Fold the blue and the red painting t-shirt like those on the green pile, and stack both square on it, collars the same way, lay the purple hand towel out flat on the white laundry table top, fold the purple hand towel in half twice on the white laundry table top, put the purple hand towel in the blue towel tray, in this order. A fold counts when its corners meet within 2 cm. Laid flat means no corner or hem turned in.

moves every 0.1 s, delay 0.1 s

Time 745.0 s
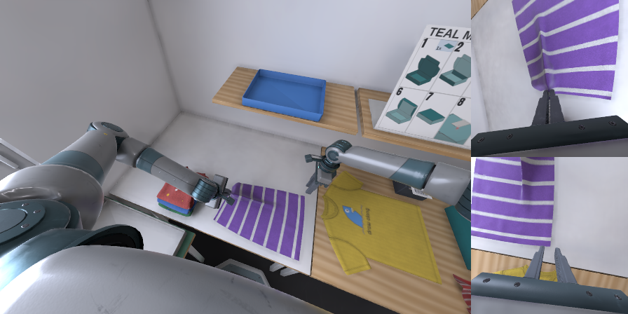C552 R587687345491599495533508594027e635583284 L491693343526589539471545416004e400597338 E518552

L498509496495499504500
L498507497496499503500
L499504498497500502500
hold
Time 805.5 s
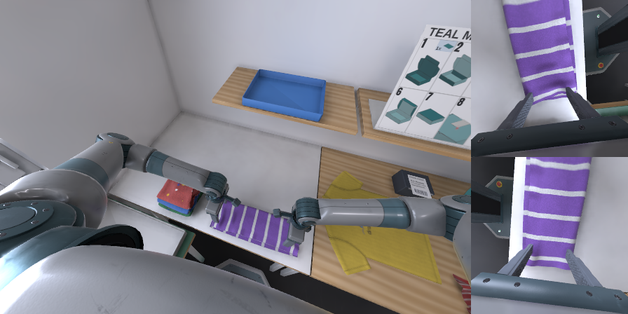C552 R557699298500600500533500594086e632598279 L482700322500600501467501406085e403605335 E518552

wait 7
R499499499
hold
hold
R500500499 L500500499
R500502499 L500502499
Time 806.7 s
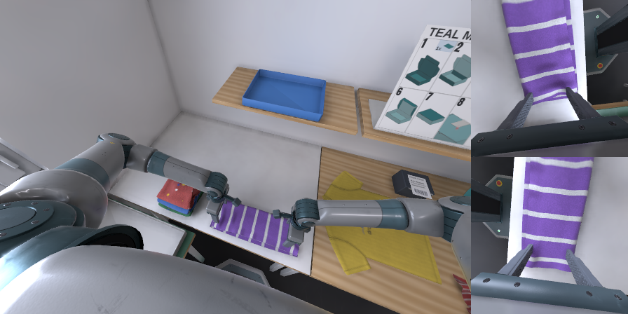C552 R557701298500600500533500594086e631598279 L482701322500600500467500406085e404605335 E518552

R500504500 L501504498
R500506500 L502505498
R500506500500499500497 L502505498
R500505499500499500496 L501504499
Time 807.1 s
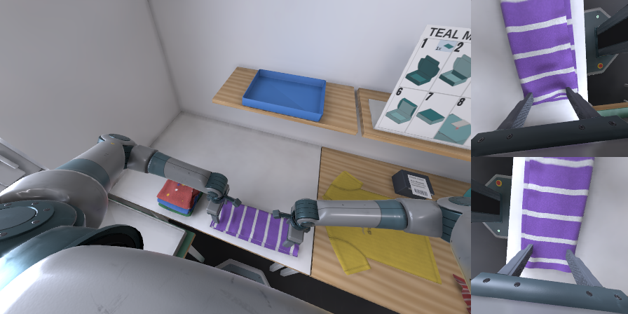C552 R557702298500600500533500594086e631599279 L483702322500600500467500406085e404606335 E518552

R500502499500500500509
hold
hold
hold
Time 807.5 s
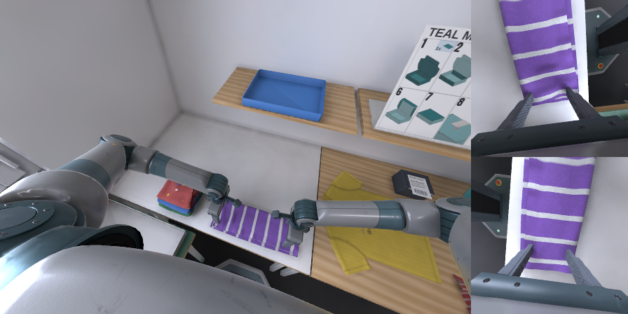C552 R557703298500600500533500595085e631600279 L483703322499600500467500406085e405607335 E518552

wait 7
L500500499
L499500499500501499500
L498500499500502499500
L497500500500503500500
L497500500500504500500
L497500500500504500500
